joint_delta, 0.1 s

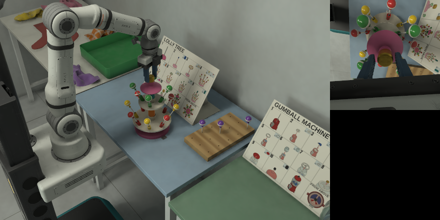R joints 3 3 114 0 63 73, 466 -19 295, 0 0 -100, 97 25 0, 41. Torso joints 469. Base. Camera -301 -1086 1191, 48 60 -64, 78 -62 0

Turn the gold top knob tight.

R500500500500499212500 B500500500
